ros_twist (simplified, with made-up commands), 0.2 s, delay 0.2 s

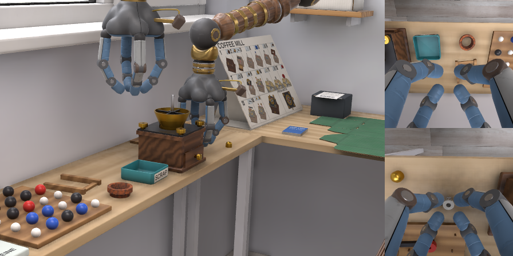R 530 -76 37, -1 0 -100, 79 62 -1, 29, tips 0 -24 179, 24 0 179, 0 24 179, -24 -1 179. L 575 282 229, 0 0 -100, -62 79 0, 31, tips 0 25 178, 25 0 178, 0 -25 179, -25 0 179. Camera 7 1529 461, 32 -92 -23, -94 -33 4

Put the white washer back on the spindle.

right_twist: {linear: {x: 0.000, y: -0.001, z: -0.009}, angular: {x: 0.00, y: 0.00, z: 0.00}}
right_gripper: {position: 0.029}
right_thumb: {thumb_x: 0.000, thumb_y: 0.000, thumb_z: 0.000}
right_index: {index_x: 0.000, index_y: 0.000, index_z: 0.000}
right_middle: {middle_x: 0.000, middle_y: 0.000, middle_z: 0.000}
right_ring: {ring_x: 0.000, ring_y: 0.000, ring_z: 0.000}
left_twist: {linear: {x: 0.000, y: 0.000, z: 0.000}, angular: {x: 0.00, y: 0.00, z: 0.00}}
left_gripper: {position: 0.031}
left_thumb: {thumb_x: 0.000, thumb_y: 0.000, thumb_z: 0.000}
left_index: {index_x: 0.000, index_y: 0.000, index_z: 0.000}
left_middle: {middle_x: 0.000, middle_y: 0.000, middle_z: 0.000}
left_ring: {ring_x: 0.000, ring_y: 0.000, ring_z: 0.000}
